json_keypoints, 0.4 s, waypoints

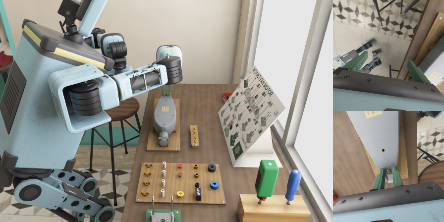R 563 31 78, -1 -1 -100, -81 59 1, 20. L 343 99 125, 0 1 -100, 80 -59 0, 110. Base. Camera -166 -1051 716, 49 72 -49, 83 -56 0
{"right": {"points": [564.6, 31.9, 198.2, 578.8, 19.3, 78.1, 546.8, 42.7, 78.4]}, "left": {"points": [342.9, 98.6, 245.0, 395.2, 61.0, 124.8, 290.8, 137.9, 125.3]}, "base": [0.0, 0.0, 0.000]}

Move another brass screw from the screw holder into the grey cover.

{"right": {"points": [559.9, -0.8, 223.8, 574.3, -13.3, 103.7, 542.3, 10.1, 103.9]}, "left": {"points": [342.9, 98.6, 245.1, 395.3, 60.9, 124.8, 290.7, 138.0, 125.3]}, "base": [-0.1, -0.1, 0.000]}
